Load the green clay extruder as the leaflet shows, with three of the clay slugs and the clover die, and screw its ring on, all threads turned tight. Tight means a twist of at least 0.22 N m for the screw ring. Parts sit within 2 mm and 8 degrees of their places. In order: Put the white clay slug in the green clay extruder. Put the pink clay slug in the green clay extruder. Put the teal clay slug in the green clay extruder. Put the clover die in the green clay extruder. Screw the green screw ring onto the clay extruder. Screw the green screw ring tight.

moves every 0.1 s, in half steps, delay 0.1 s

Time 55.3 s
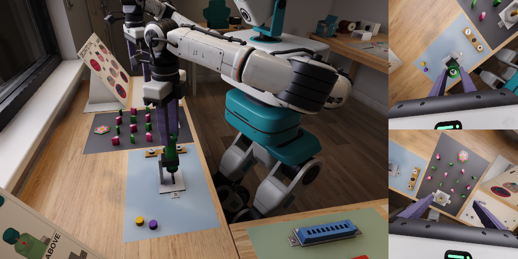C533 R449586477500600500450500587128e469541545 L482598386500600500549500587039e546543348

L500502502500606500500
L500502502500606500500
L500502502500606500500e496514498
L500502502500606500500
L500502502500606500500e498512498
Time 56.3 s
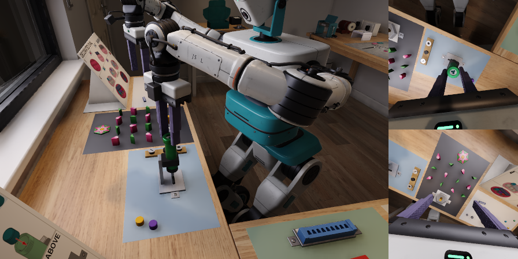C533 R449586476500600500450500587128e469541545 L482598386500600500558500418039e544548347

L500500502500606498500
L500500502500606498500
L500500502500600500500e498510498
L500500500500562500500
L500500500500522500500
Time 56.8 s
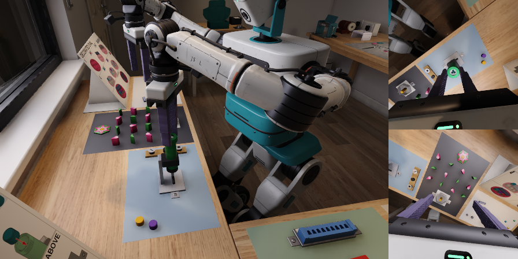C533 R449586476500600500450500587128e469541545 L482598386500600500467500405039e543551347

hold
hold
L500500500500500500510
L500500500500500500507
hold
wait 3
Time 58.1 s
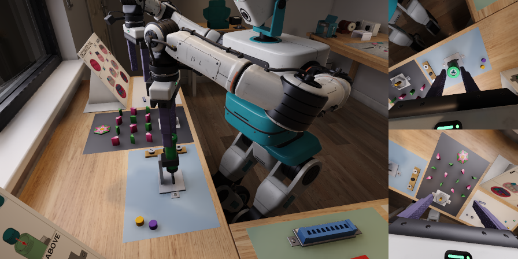C533 R449586477500600500450500587128e469541545 L482598386500600500497500400046e543551347

L500500500500390500500
L500500500500392500500e506484501
L500500500500390500500
L500500500500390500500
L500500500500390500500e506486501
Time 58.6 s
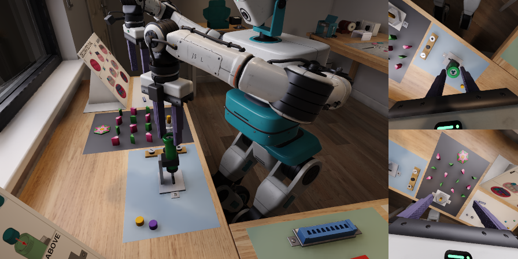C533 R449586477500600500450500587128e469541545 L482598386500600500585500448046e545547347

L500500500500390500500
L500500500500390500500e506480503
L500500500500392500500
L500498500500392500500
L500500502500390500500e505482506
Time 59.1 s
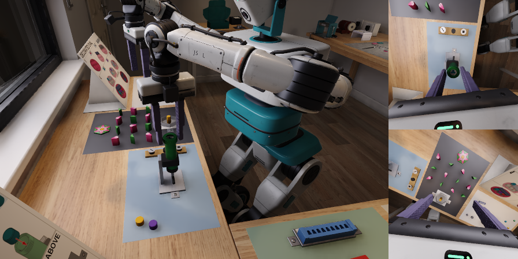C533 R449586476500600500450500587128e469541545 L482598386500600500588500547046e546542348

L500500500500390500500
L500500500500390500500e507480507
L500500500500390500500
L500500500502390500500
L500500500502390500500e507478507
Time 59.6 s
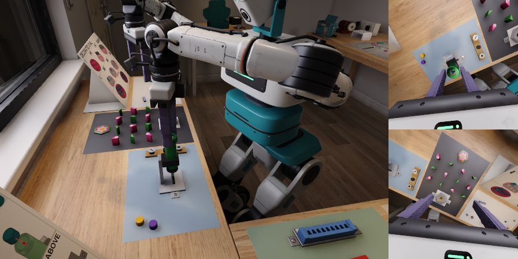C533 R449586477500600500450500587128e469541545 L482598386500600500503500600046e547538350

L500500500500392500500
L500498500500392500500
L500500500500390500500e507478509
L500500500500390500500
L500500500500390500500e507476513
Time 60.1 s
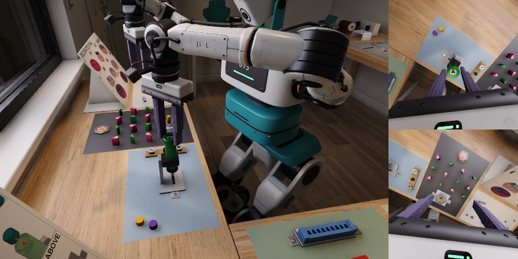C533 R449586476500600500450500587128e469541545 L482598386500600500415500553046e549532352

L500500500500390500500
L500500500500398500500
L500500500500438500500
L500500500500478500500
Le504494502
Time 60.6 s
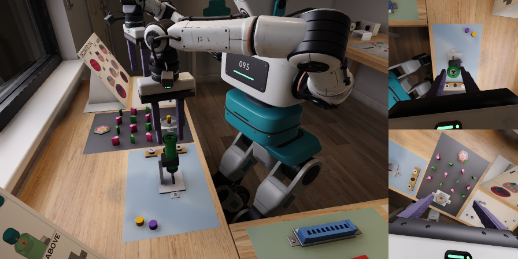C533 R449586477500600500450500587128e469541545 L482598386500600500406500467046e550527355

hold
hold
L500500500500502500483
hold
hold
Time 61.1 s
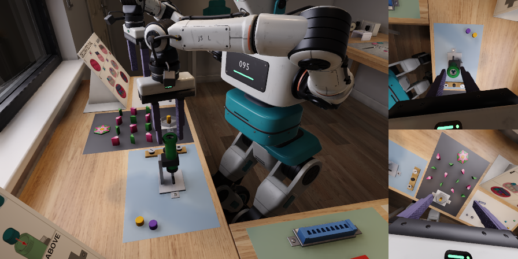C533 R449586476500600500450500587128e469541545 L482598386500600500406500466046e551526355

hold
L500500500500508500500
L500500500500546500500
L500500500500588500500e497518488
L500500500500606500500
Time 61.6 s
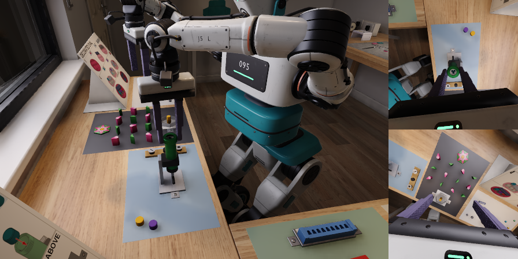C533 R449586477500600500450500587128e469541545 L482598386500600500402500480039e550527355

L500500500500608500500
L500500500500610500500e495520488
L500500500500610500500
L500500500500610500500
L500500500500610500500e493520493
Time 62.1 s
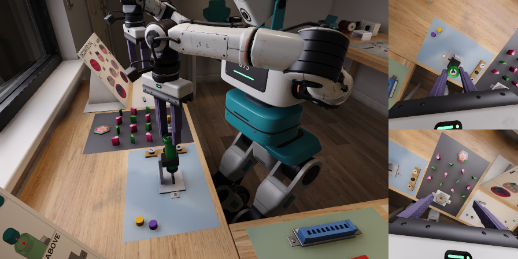C533 R449586477500600500450500587128e469541545 L482598386500600500432500574039e549534351

L498500500500610500500
L498500500500608500500e493516495
L498500500500608500500
L498500502500610500500
L498500502500610500500e494516497
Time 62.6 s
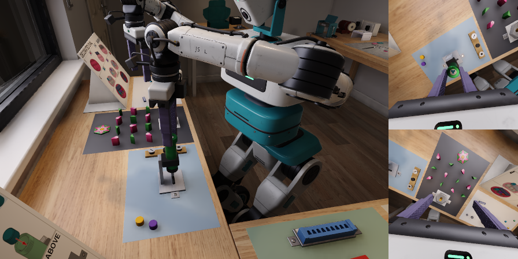C533 R449586476500600500450500587128e469541545 L483598386500600500529500596039e547539349

L498500502500610500500
L498500502500610500500
L500500502500610500500e494514499
L500500502500610500500
L500500502500610500500
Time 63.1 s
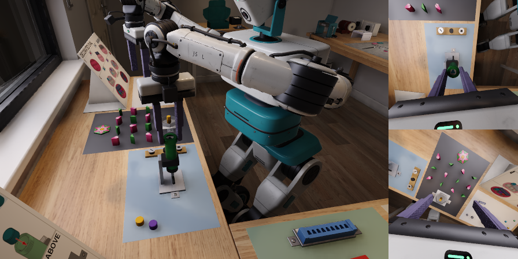C533 R449586476500600500450500587128e469541545 L482598386500600500597500523039e545544348

L500498502500610500500e496512498
L500498502500610500500
L500498502500610500500e496512498
L500498502500610500500
L500498502500610500500e496508500
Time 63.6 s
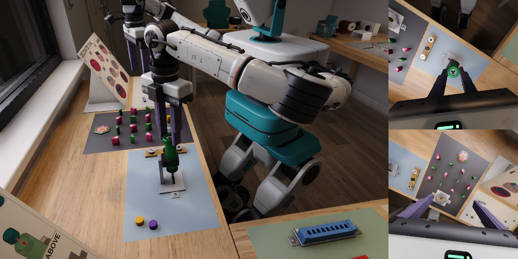C533 R449586476500600500450500587128e469541545 L482598386500600500568500427039e544548347

L500498502500610500500
L502498502500610500500
L502498502500602500500e496508500
L502498502500564500500
hold
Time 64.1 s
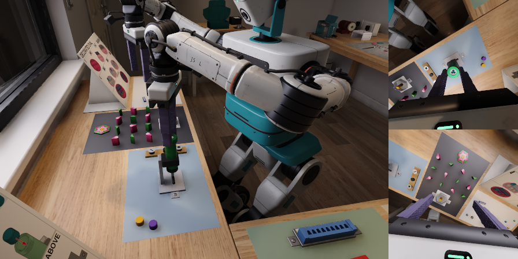C533 R448586476500600500450500587128e469541545 L482598386500600500473500404039e543551347

L502498500500504500500
hold
hold
L502498500500498500510
L502498500500498500507
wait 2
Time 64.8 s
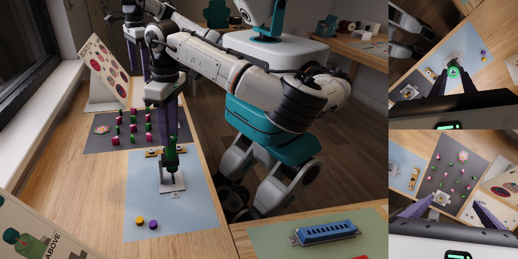C533 R448586476500600500450500587128e469541545 L482598386500600500463500407039e543551347

hold
L500500500
L500500500500492500500
L500500500500454500500
L500502500500412500500
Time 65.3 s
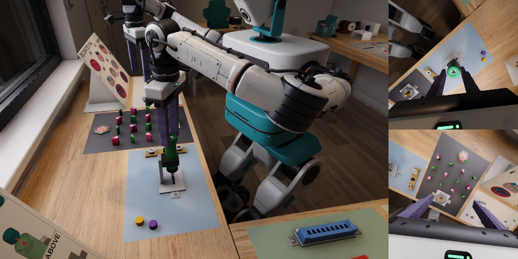C533 R449586476500600500450500587128e469541545 L482598386500600500466500406046e543551347

L500502500500394500500e504486502
L500500500500390500500
L500498500500390500500
L500500500502390500500e504486502
L498500500500390500500
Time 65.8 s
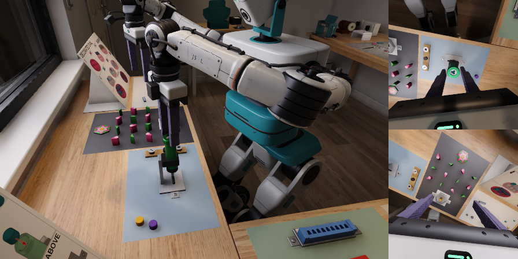C533 R449586477500600500450500587128e469541545 L483598386500600500557500418046e544549347

L500500498500390500500
L500500500500392500500e506484501
L500500500500392500500
L500498500500390500500e504482504
L500500500500390500500
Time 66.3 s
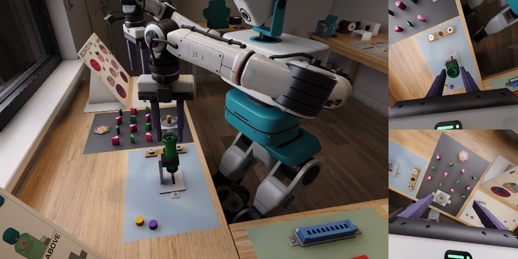C533 R449586476500600500450500587128e469541545 L482598386500600500600500507046e545545348

L500500500500390500500e506482503
L500500502502390500500
L500500500500390500500e507482505
L500500498500390500500
L500500500500392500500e507478507
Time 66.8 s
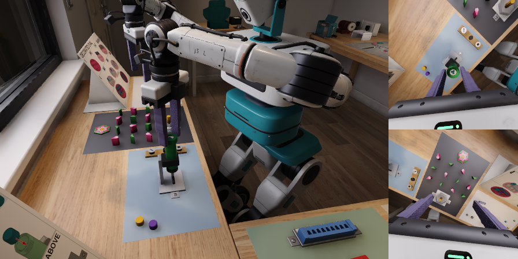C533 R449586477500600500450500587128e469541545 L482598386500600500543500590046e547540349

L500500500500392500500
L500500500500390500500
L500500500502390500500e507480507
L500500500500390500500
L500498502500390500500
